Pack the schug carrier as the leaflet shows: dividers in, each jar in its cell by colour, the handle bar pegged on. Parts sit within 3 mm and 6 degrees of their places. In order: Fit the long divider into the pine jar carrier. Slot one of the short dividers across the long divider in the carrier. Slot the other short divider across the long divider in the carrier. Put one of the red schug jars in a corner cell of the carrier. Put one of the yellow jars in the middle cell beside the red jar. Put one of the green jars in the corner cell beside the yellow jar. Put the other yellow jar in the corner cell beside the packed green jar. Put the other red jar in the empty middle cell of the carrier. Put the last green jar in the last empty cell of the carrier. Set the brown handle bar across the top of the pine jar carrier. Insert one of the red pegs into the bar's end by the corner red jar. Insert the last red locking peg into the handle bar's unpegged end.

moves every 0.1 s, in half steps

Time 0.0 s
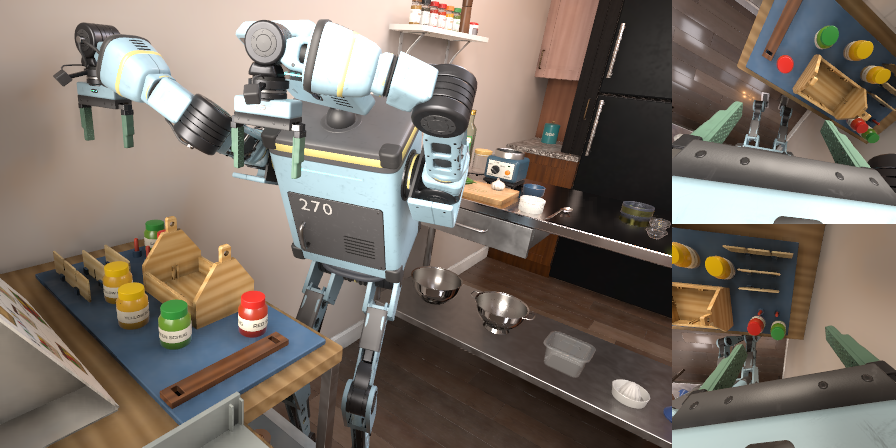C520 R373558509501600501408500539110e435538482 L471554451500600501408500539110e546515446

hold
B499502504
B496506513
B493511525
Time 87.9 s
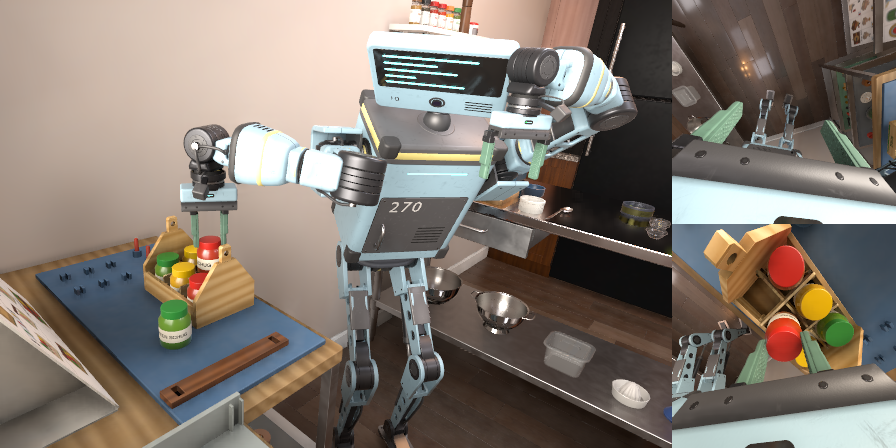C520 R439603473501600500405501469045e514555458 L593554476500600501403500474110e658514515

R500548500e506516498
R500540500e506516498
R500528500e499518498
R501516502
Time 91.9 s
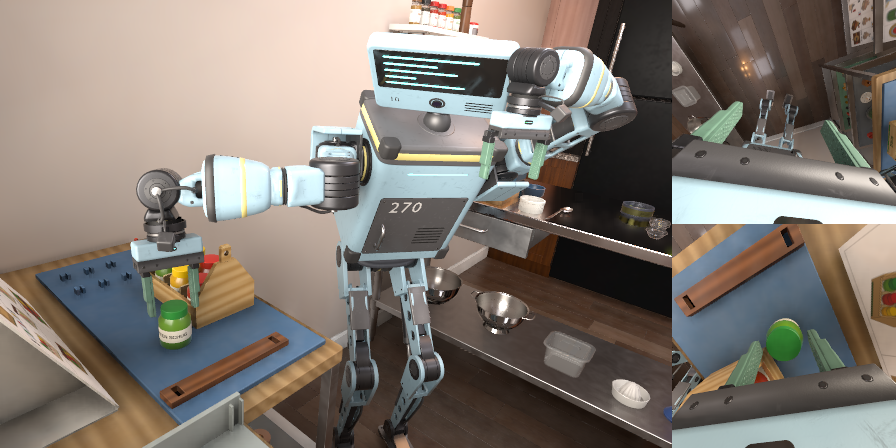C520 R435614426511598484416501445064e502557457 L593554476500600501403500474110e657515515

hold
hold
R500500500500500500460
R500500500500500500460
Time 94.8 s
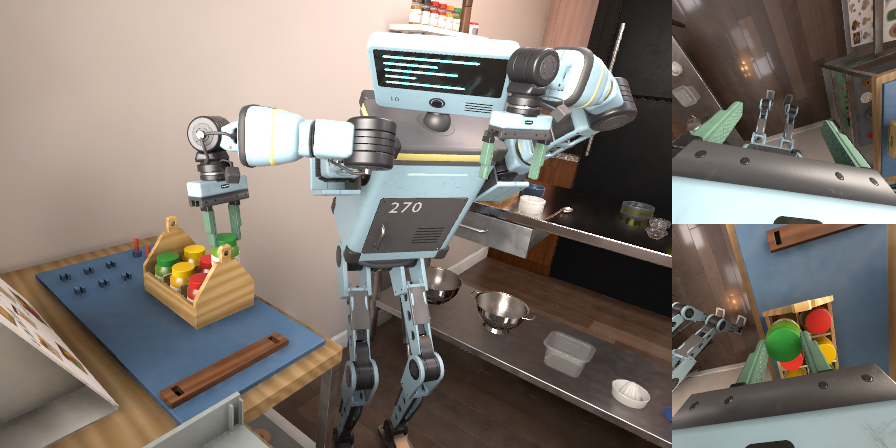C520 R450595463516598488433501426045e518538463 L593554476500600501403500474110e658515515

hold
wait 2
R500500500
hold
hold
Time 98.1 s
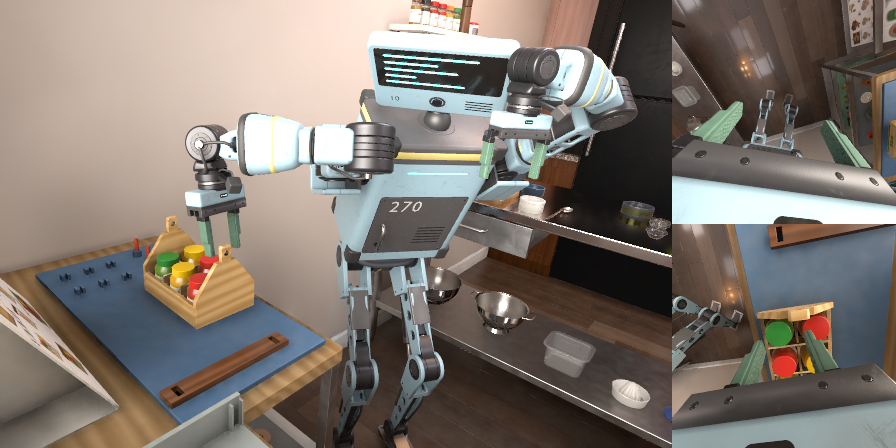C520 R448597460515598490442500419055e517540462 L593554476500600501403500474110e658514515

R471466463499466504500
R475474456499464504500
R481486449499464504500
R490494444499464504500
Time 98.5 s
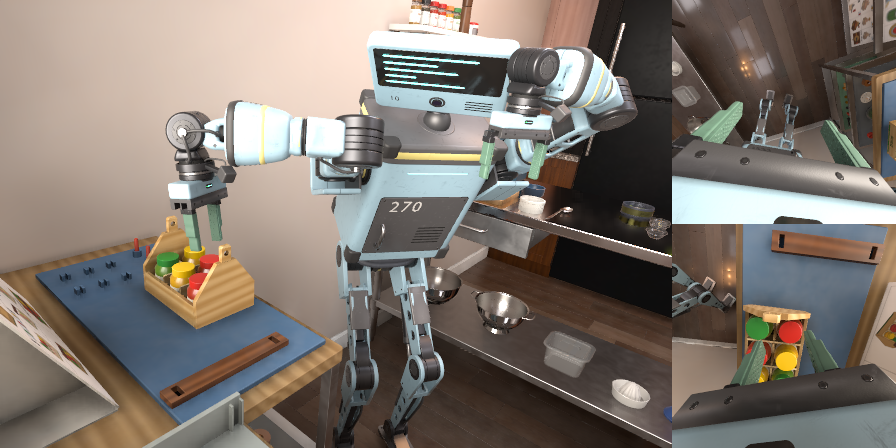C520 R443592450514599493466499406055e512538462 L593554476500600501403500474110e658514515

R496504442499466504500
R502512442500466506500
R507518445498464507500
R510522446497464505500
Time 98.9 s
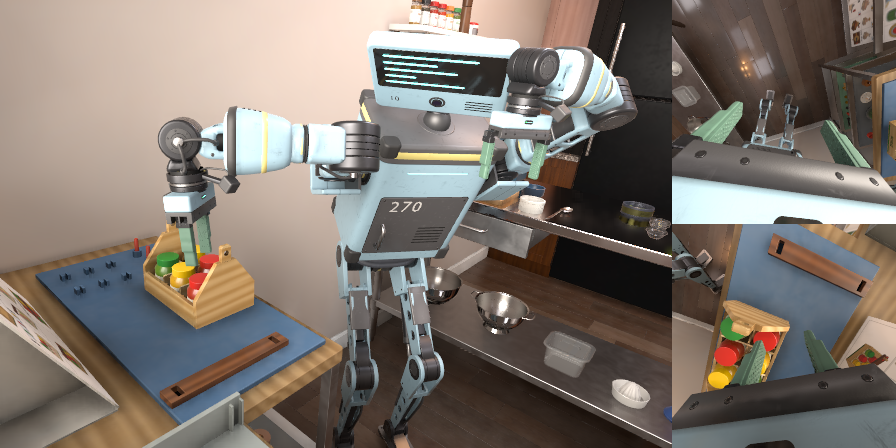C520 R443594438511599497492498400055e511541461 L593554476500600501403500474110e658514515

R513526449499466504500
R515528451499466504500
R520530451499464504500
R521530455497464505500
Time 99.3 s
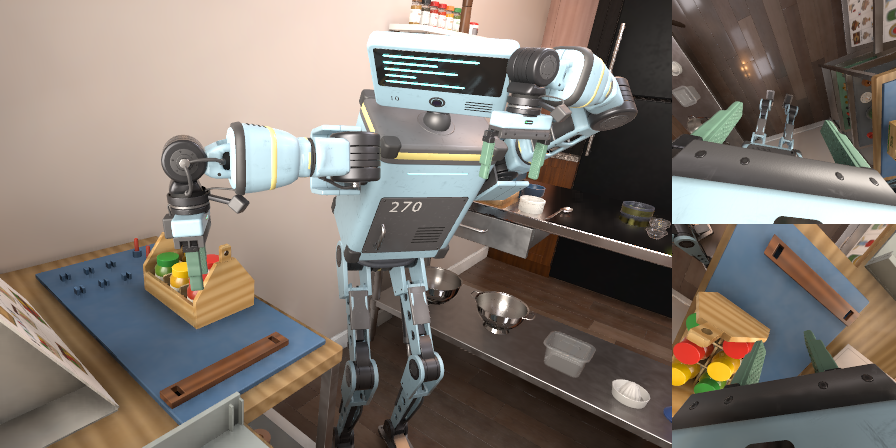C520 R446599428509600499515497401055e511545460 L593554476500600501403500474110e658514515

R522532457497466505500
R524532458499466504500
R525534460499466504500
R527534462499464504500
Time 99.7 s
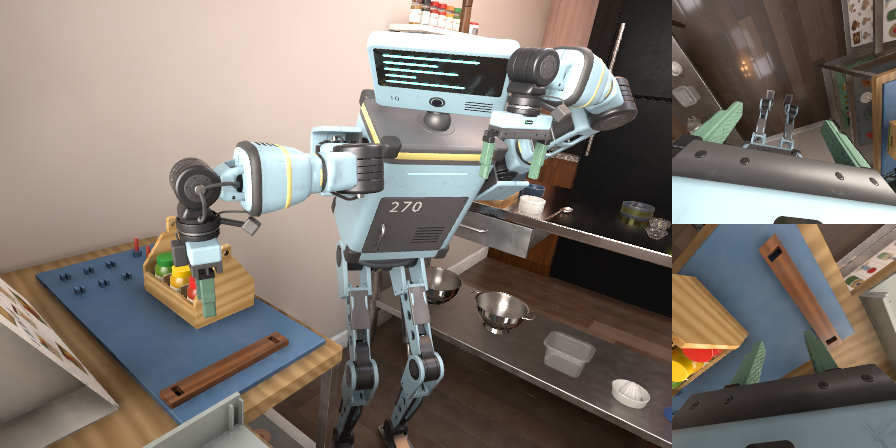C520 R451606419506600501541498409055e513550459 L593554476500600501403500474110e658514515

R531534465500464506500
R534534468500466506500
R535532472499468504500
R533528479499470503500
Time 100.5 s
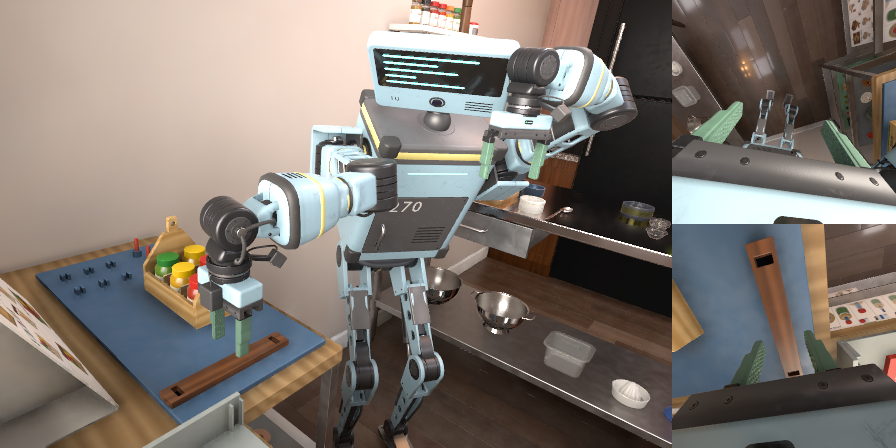C520 R464618409500600501575500434055e521557459 L593554476500600501403500474110e658514515

R500500500500500500500
R498500501
hold
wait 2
R499524504e502506499
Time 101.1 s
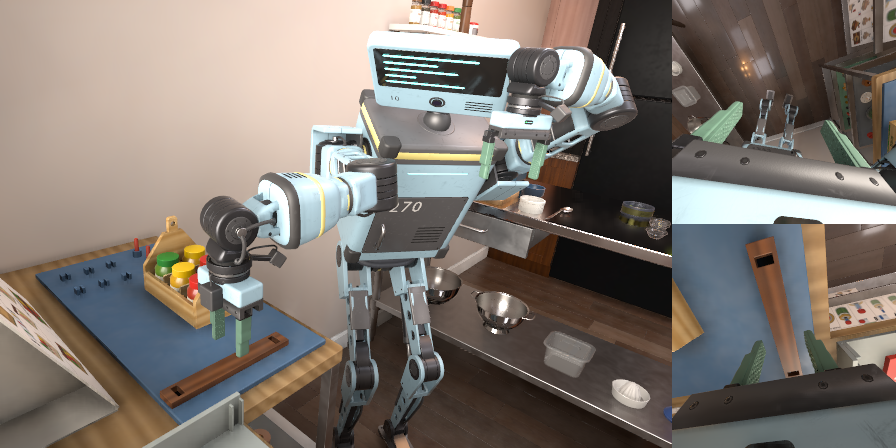C520 R464618409500600501575501434055e521557459 L593554476500600501403500474110e658514515

R500548506e501520497
R502552506503502501500e501526497
R501540502
R501528502500500500500
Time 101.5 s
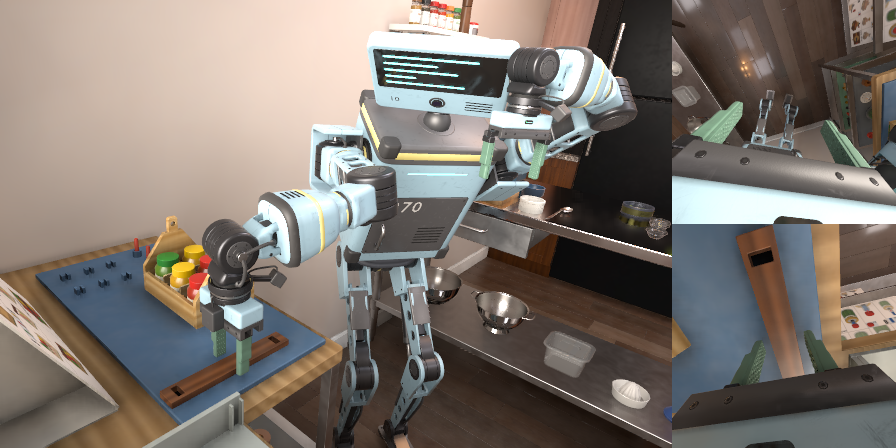C520 R464628410500600502574502433055e521561459 L593554476500600501403500474110e658514515

R498516501
hold
hold
R502500499500500500460
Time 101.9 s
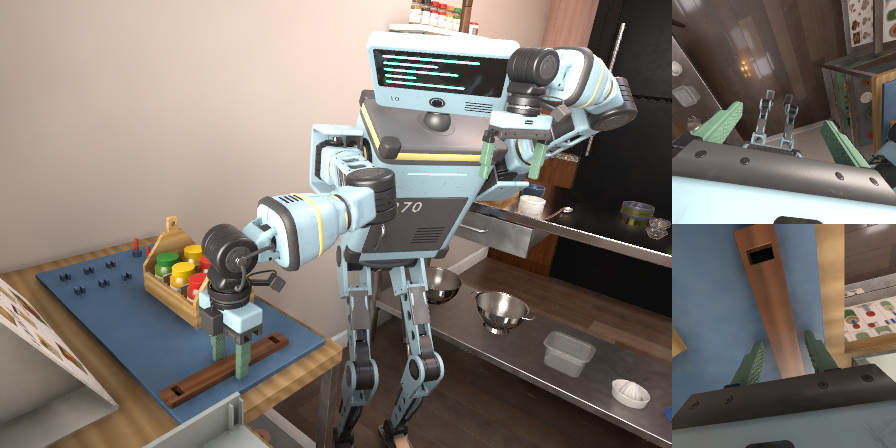C520 R463630410500600502575501433055e521562459 L593554476500600501403500474110e658514515

R502500499500500500460
R500500500500500500460
R500500500500500500460
hold
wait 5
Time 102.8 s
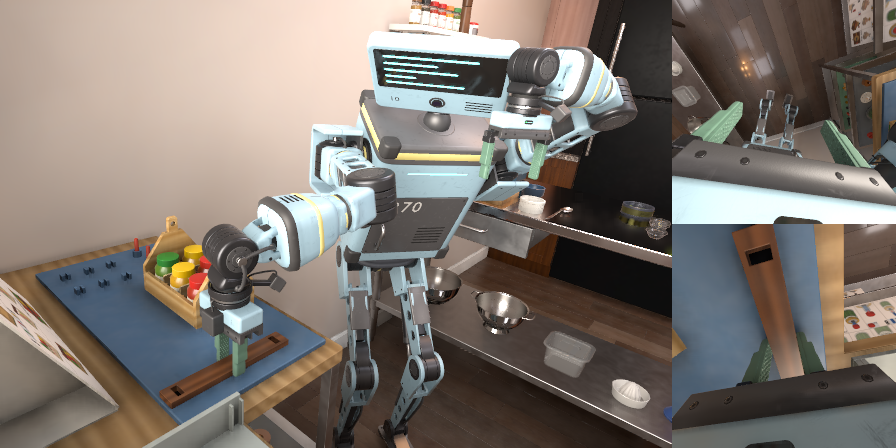C520 R464630410500600502575501433035e521562459 L593554476500600501403500474110e658514515

R499480503500504500500
R498458507500510500500
R494444515500522500500
R489442523500530500500
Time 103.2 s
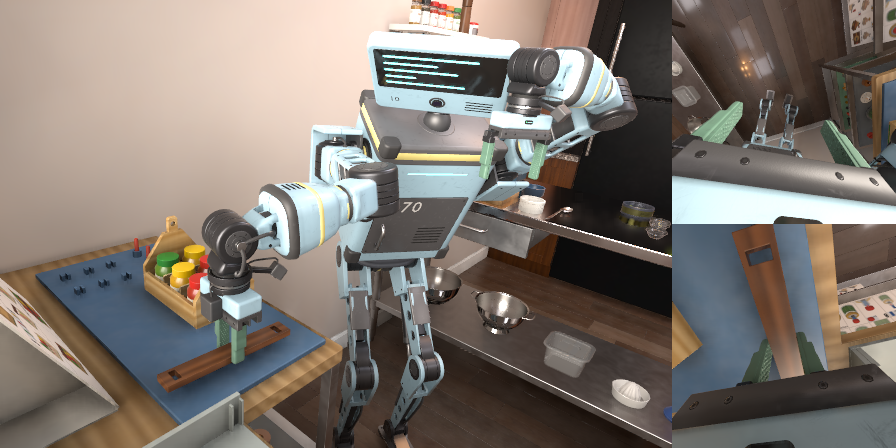C520 R463624411500600502571501429035e522559459 L593554476500600501403500474110e658514515

R485442530500534500500
R482444535500536500500
R481446538500538500500
R479446538500538500500
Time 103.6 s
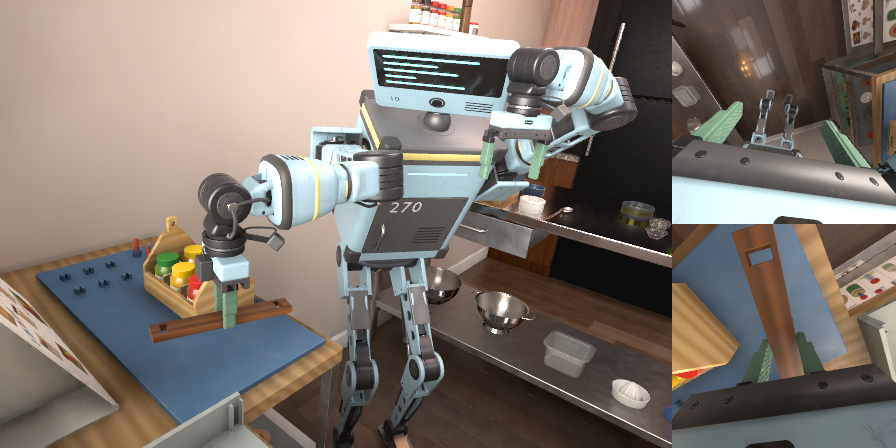C520 R460611418500600501550501413035e523552461 L593554476500600501403500474110e658514515

R478448541502536499500
R478450541502536499500
R478450543500536500500
R479452545500536500500
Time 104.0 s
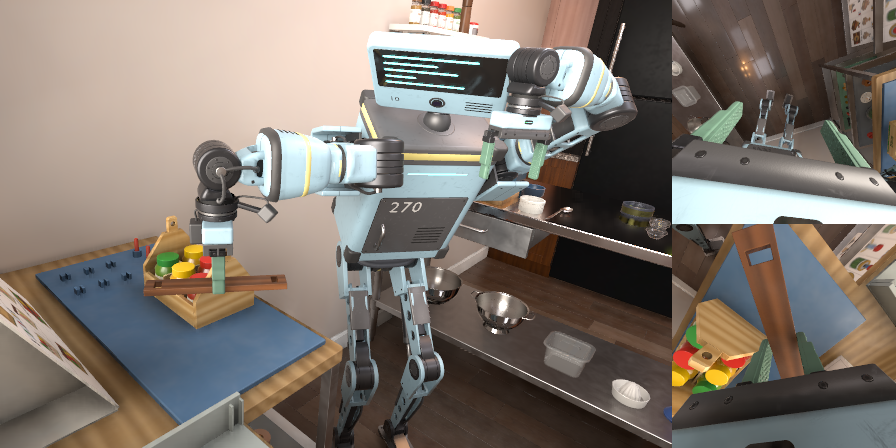C520 R455600427500600501523501403035e523546462 L593554476500600501403500474110e658514515

R477454545500536500500
R476456548502536499500
R474458549500536500500
R474460550500536500500e487476504
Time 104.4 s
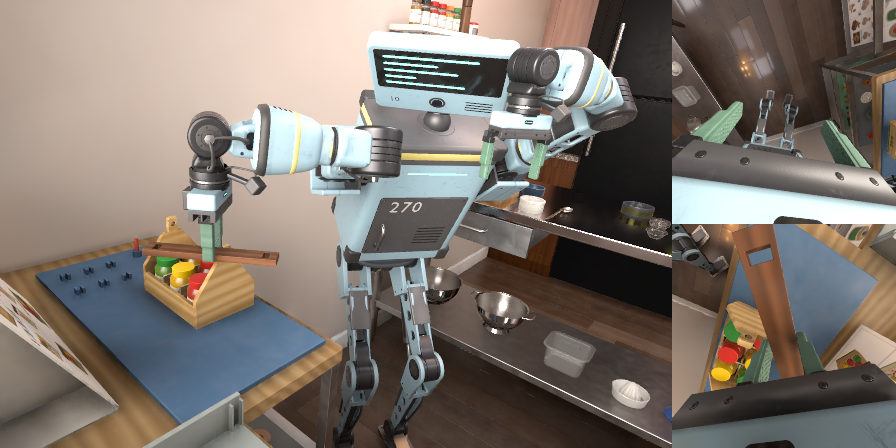C520 R449589438500600501493501400035e521541462 L593554476500600501403500474110e658514515

R473464553500536500500e483472506
R471468554502536499500
R470472556502538499500
R471480558500536500500
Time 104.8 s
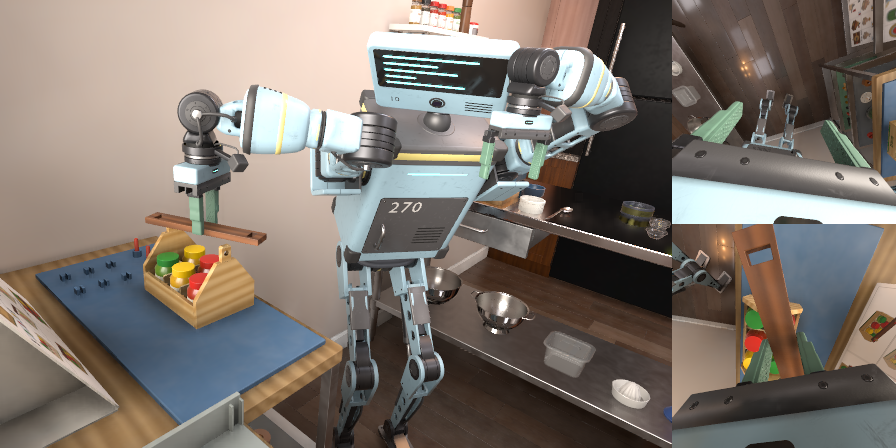C520 R443582450501600501465501406035e517537463 L593554476500600501403500474110e658514515

R470492562500536500500
R469504561501536502500
R473518553501534502500
R478530543502530499500
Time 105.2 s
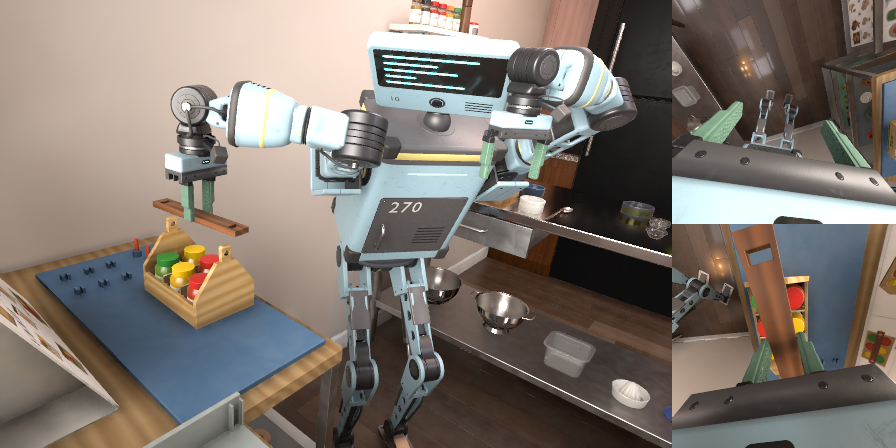C520 R436582462500600500442500419035e512537462 L593554476500600501403500474110e658514515

R487532530502522499500
R492528515500514500500
R498516507
R499504503
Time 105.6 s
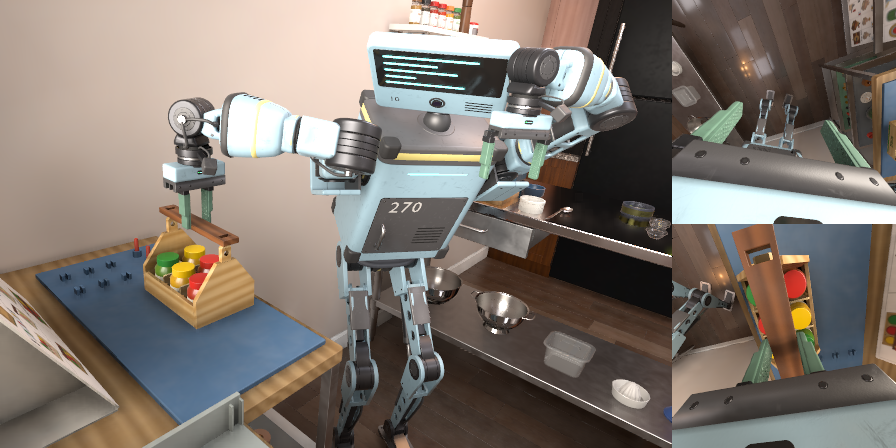C520 R434588467501600501432501426035e510540461 L593554476500600501403500474110e658514515

hold
hold
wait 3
R500504500
R500508500
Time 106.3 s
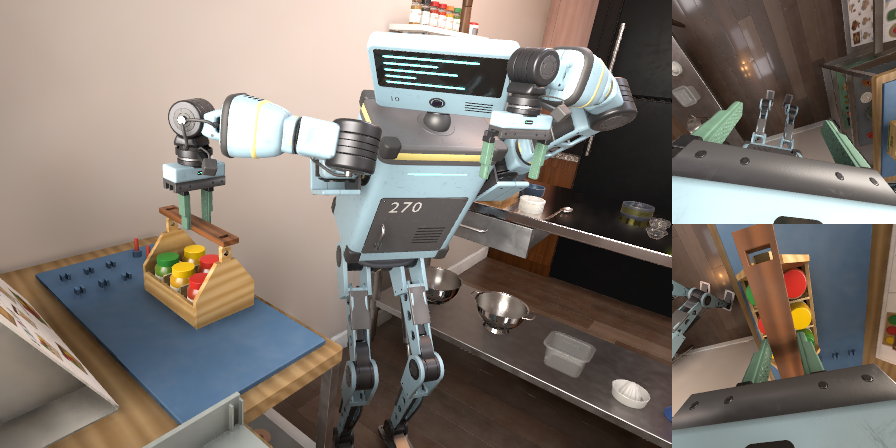C520 R434588467500600501432501426035e510540461 L593554476500600501403500474110e658514515

R500510500
R500510500
R501508497
hold
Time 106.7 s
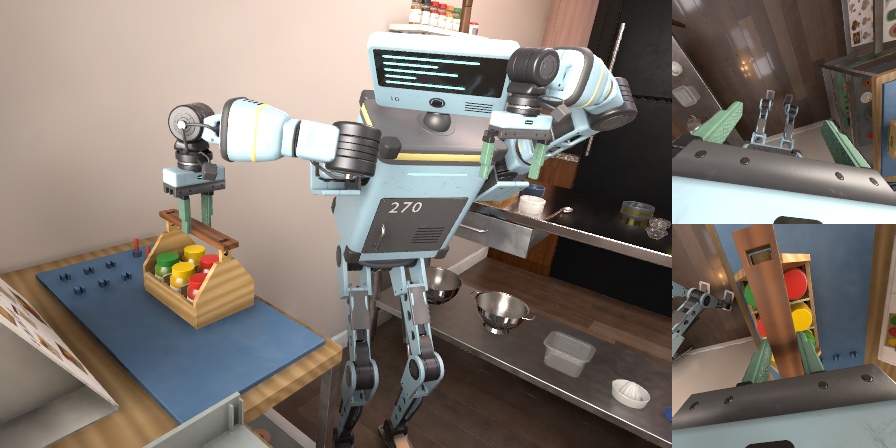C520 R434590467501600501432501426035e510541461 L593554476500600501403500474110e658514515

R503500497
R503500497
R501504497
R502506499
R500506500
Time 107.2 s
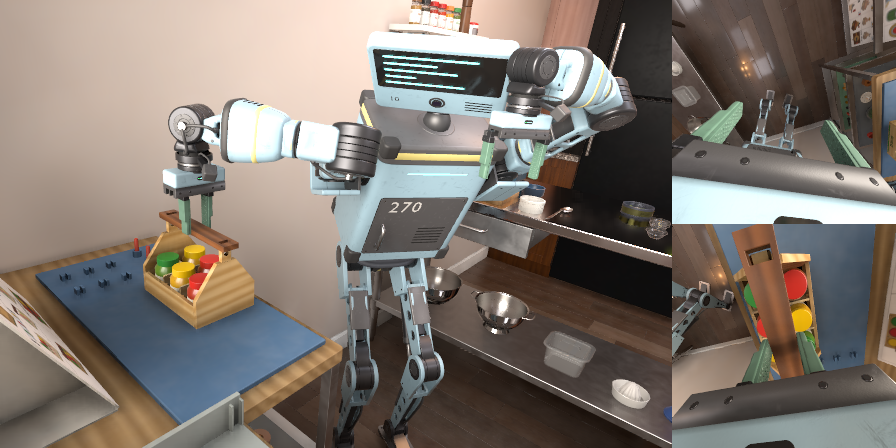C520 R434591467501600501432501426035e510542461 L593554476500600501403500474110e657514515

hold
hold
hold
hold
R502512499
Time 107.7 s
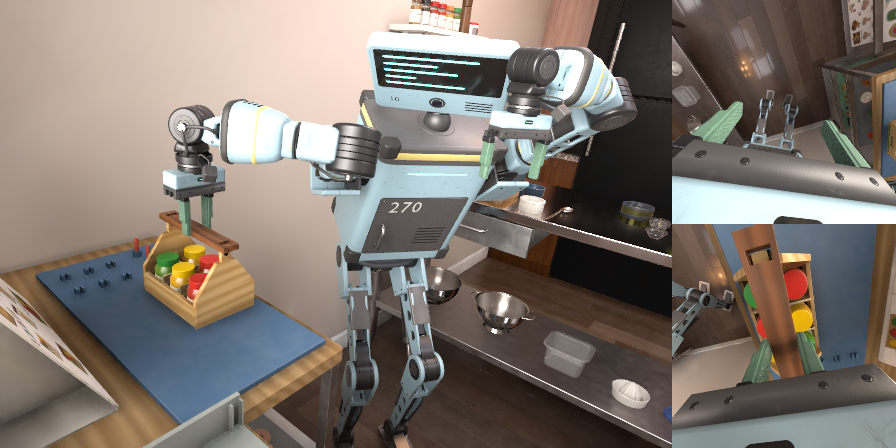C520 R434591467501600501433501426035e510542461 L593554476500600501403500474110e658514515

R502524499
R500528500
R499524498
R502518499
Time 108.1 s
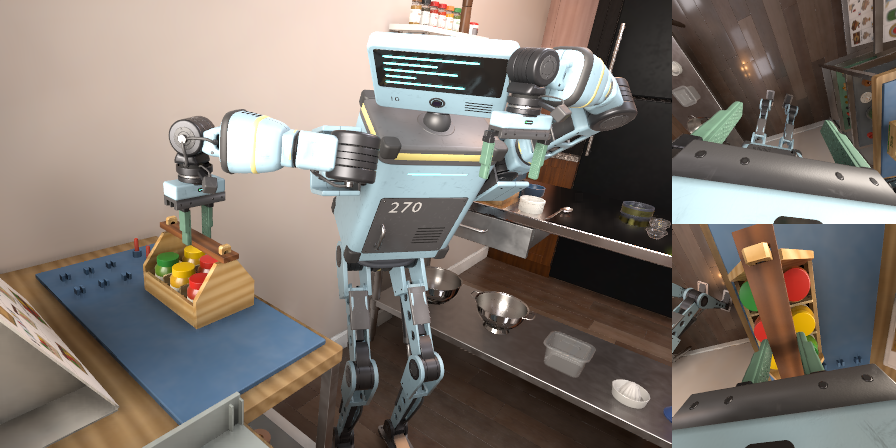C520 R434597467501600501433501426035e510545460 L593554476500600501403500474110e658514515

R502512499
hold
hold
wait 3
R500500500500500500513
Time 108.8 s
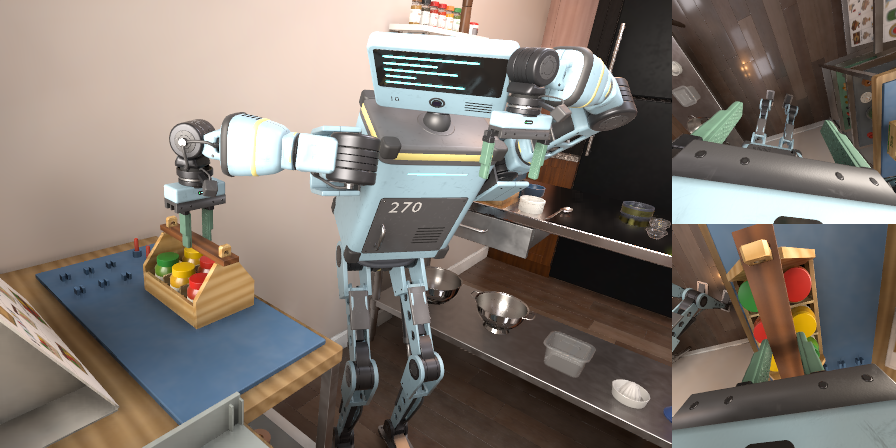C520 R434598467501600501433501426035e510546460 L593554476500600501403500474110e658514515

hold
hold
hold
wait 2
R500476500
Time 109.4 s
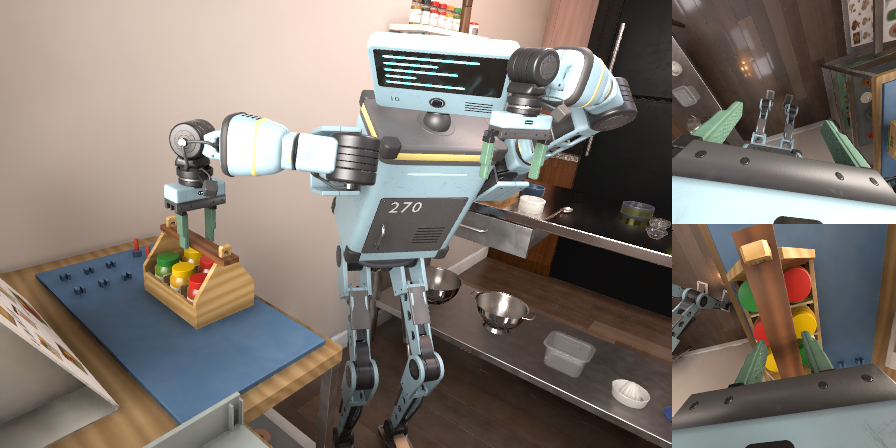C520 R434598467501600501433501426048e510546460 L593554476500600501403500474110e658514515

R500450500500498500476
R497434503502492506500e504462511
R489432510502486512500
R475446525504478518500
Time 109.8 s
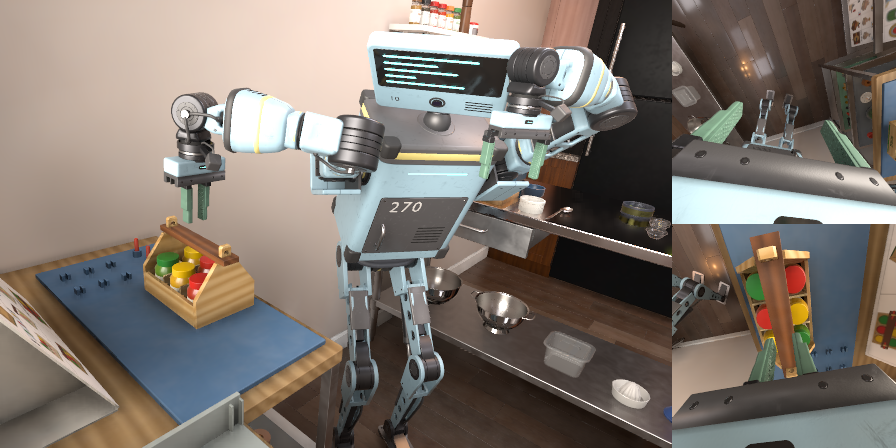C520 R433584468494600501438498421024e511539462 L593554476500600501403500474110e658514515

R460468538504474520500
R452488545505472522500
R450500548505470522500
R450508548505470522500
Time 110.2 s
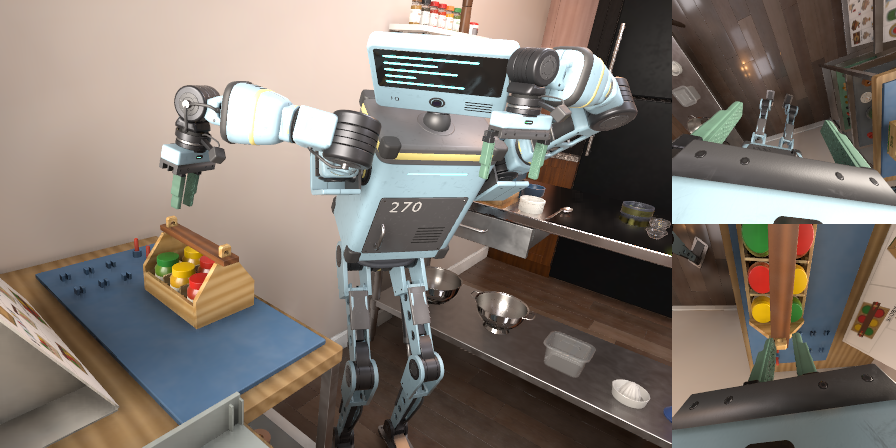C520 R422582478479598502458492410024e509537462 L593554476500600501403500474110e658514515

R450514548503472522500
R452520545504472524500
R456524544506472523500
R457528542505472522500
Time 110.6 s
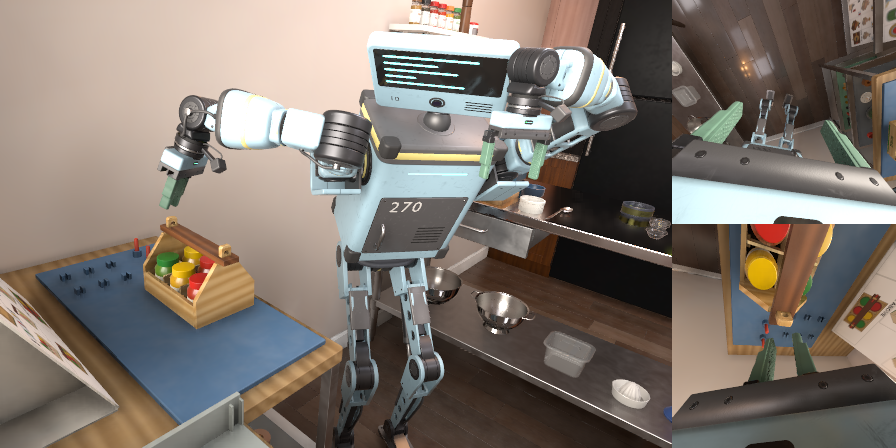C520 R412586487463593498480490403024e505537462 L593554476500600501403500474110e658514515

R457530542505472522500
R458532539505470522500
R460536538503470522500
R463540533503470522500
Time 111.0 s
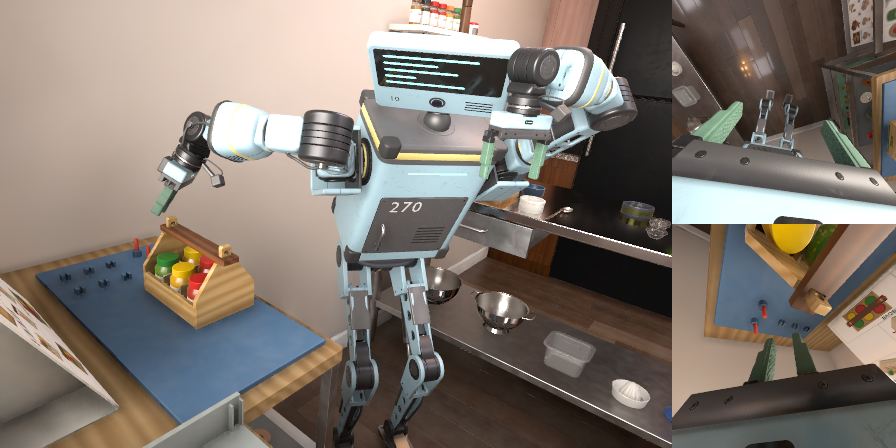C520 R403594496450586490504490401024e497537462 L593554476500600501403500474110e658514515

R466544530506470523500e456516500
R469548527506470523500e451526499
R472550524505472522500
R478550518504474520500
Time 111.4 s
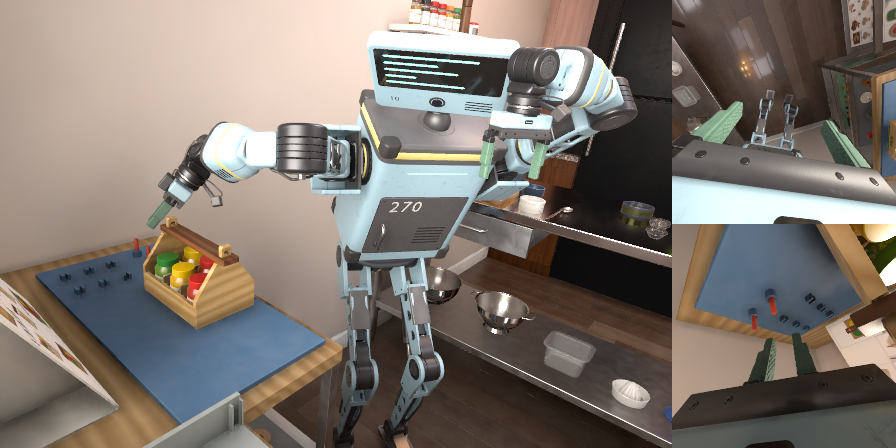C520 R396604501440577481526496404024e486543462 L593554476500600501403500474110e658514515

R485548511502474520500
R491538505501480516500
R496526501501486510500e483526499
R500512500e492510501
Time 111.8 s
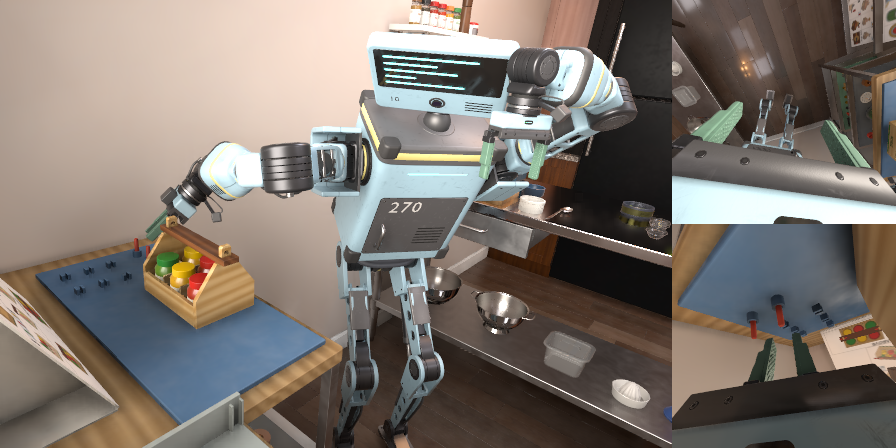C520 R394611502435571473538500408024e479552462 L593554476500600501403500474110e658514515

R500504500501498502500e498498501
Re502496499
hold
hold
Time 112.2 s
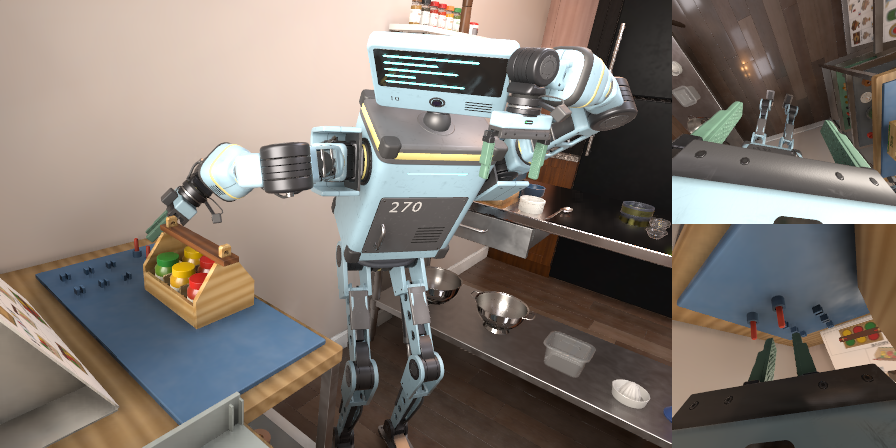C520 R394612502435571473539501408024e479552462 L593554476500600501403500474110e658514515

hold
R500518500
R501534497497500499500
R499538498
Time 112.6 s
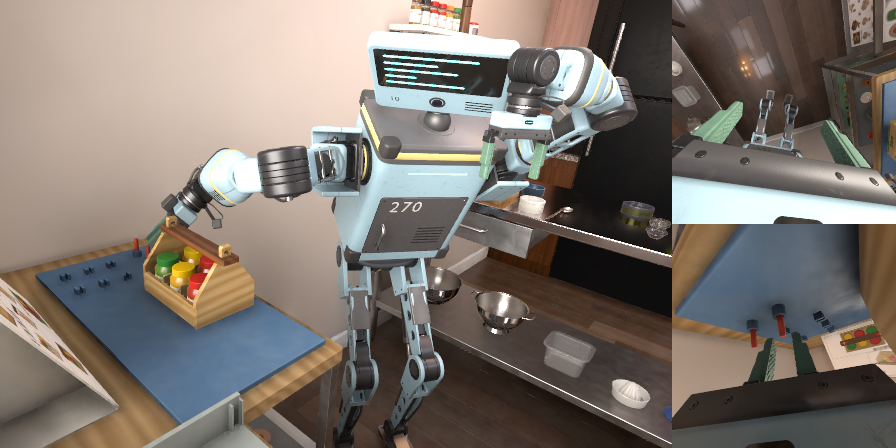C520 R394617502435571472539500408024e478555462 L593554476500600501403500474110e658514515

R499534498
R500524500
R500512500
hold
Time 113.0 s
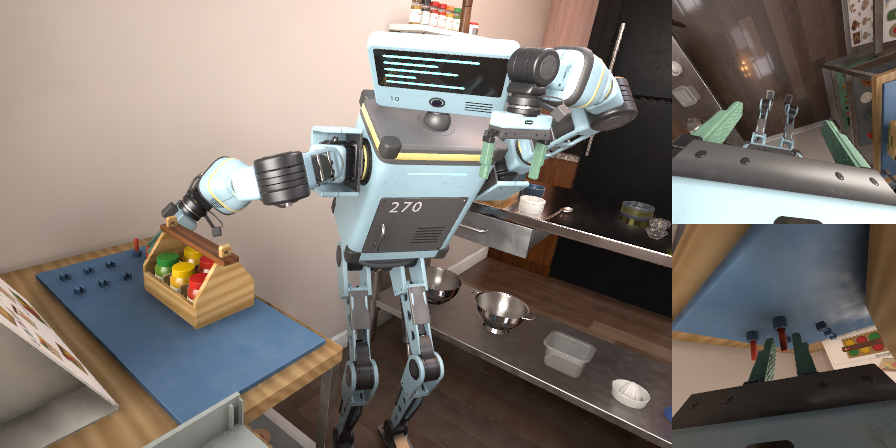C520 R394621502435571472539500408024e477558462 L593554476500600501403500474110e658514515

hold
R501500502500500500476
hold
hold
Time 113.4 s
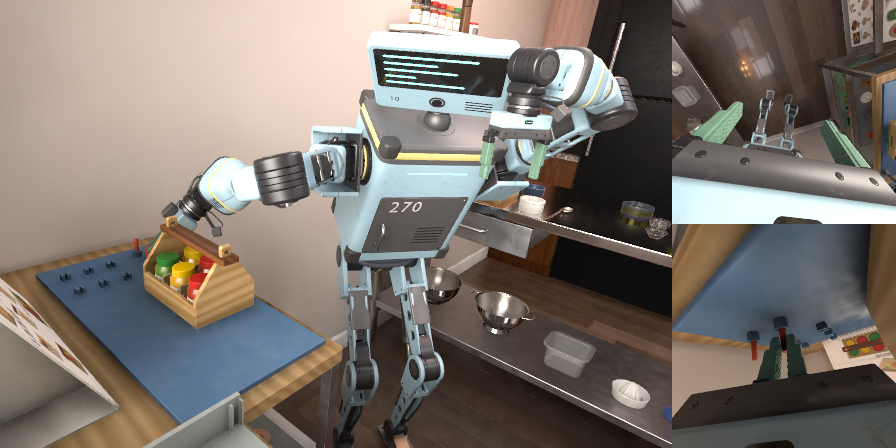C520 R394621502435571472539500408009e477558462 L593554476500600501403500474110e658514515

hold
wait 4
R503480501499500498500
R505460503499502496500e510464499
R517456507498508486500
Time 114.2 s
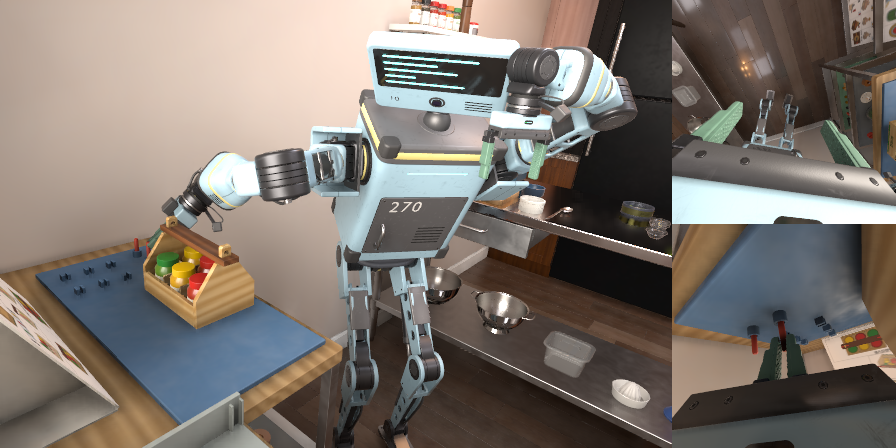C520 R395617502436572472539499408009e477554462 L593554476500600501403500474110e658514515

R530462509496514476500
R537466509494518470500
R540466506496518468500
R542466501496518468500
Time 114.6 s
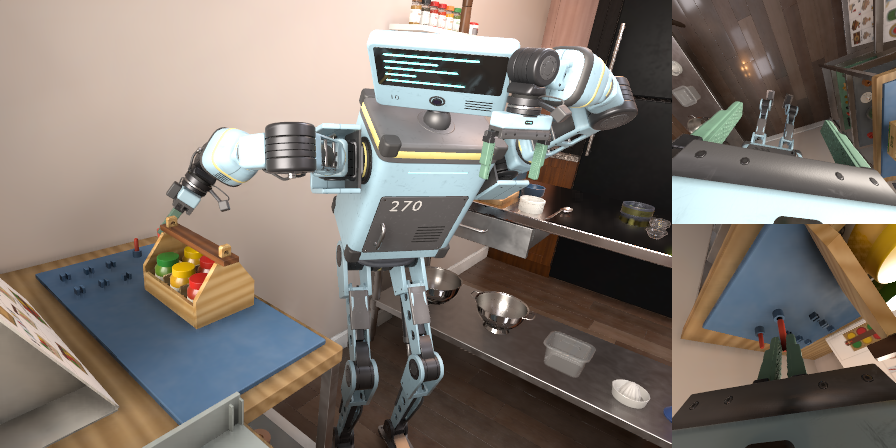C520 R402609504449583477526489404009e481542463 L593554476500600501403500474110e658514515

R545468496494518470500
R545470489494518470500
R546472485496518468500
R546474481496518468500
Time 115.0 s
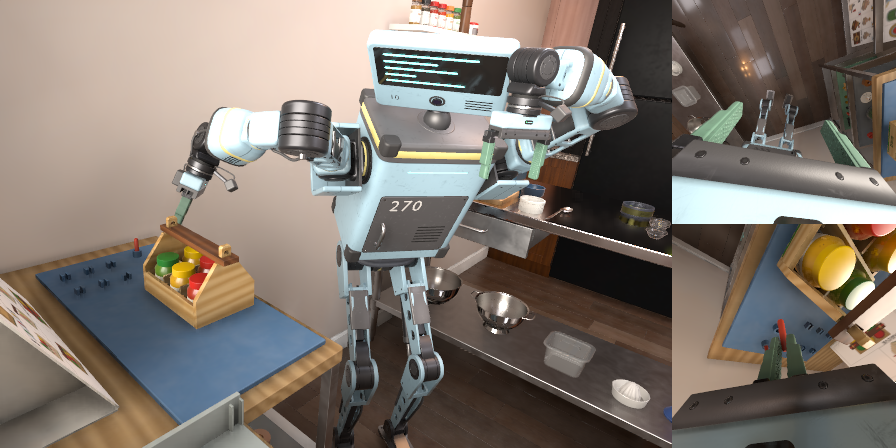C520 R411602503464591480511482402009e487533465 L593554476500600501403500474110e658514515

R547476476494518468500
R545478471494518468500
R544480467494518470500
R543482465494518470500
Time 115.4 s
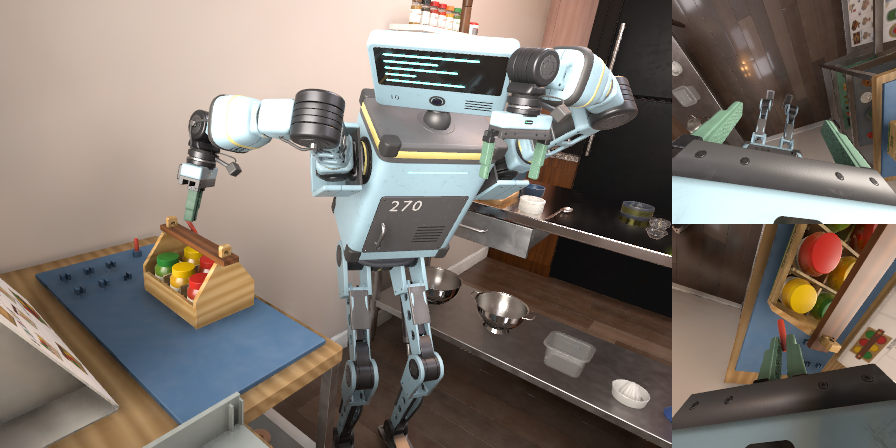C520 R422597497485597480490478403009e493529466 L593554476500600501403500474110e658514515

R542484461494518468500
R539486460494520468500
R538488456494518468500
R538488454494518468500
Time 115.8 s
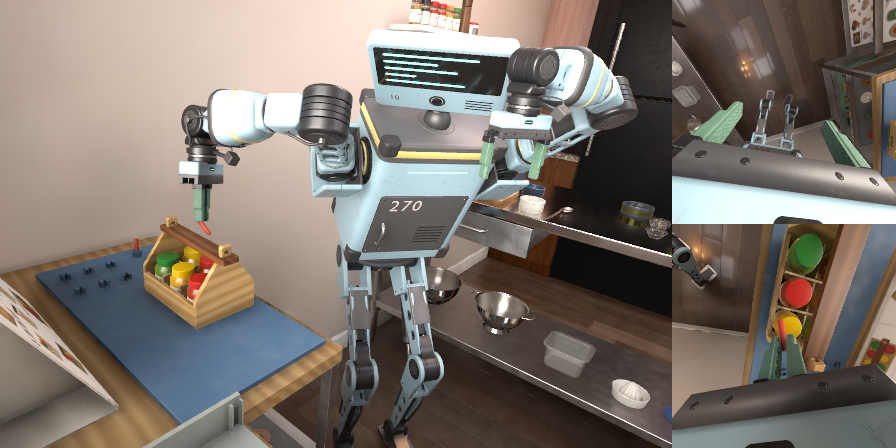C520 R431593488505597477472479406009e496527466 L593554476500600501403500474110e658514515

R535490453494518468500
R533492451494518470500
R530492450494518468500
R527492449494518468500
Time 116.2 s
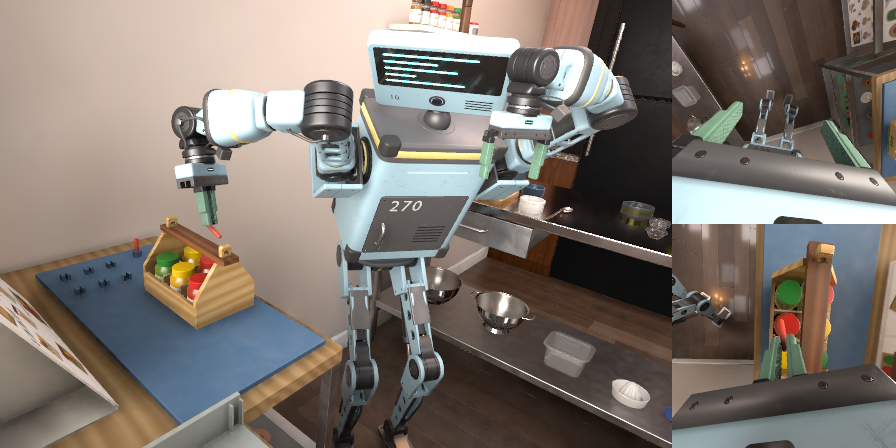C520 R439591478524593472454485412009e496525467 L593554476500600501403500474110e658514515

R525494448494518468500
R520494445493518471500
R515494444493518471500
R510496448494518470500
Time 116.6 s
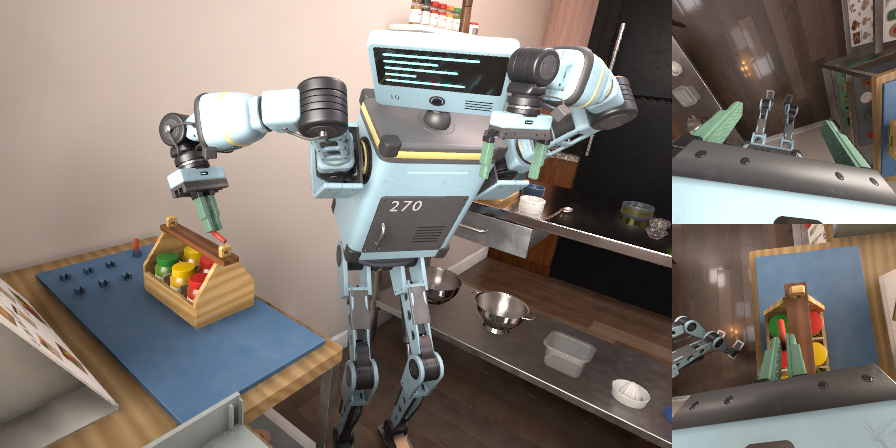C520 R443590466540584463440493420009e493524468 L593554476500600501403500474110e658514515

R503498453494516475500
R498502467494512483500
R496508480497506490500
R499506492498504494500
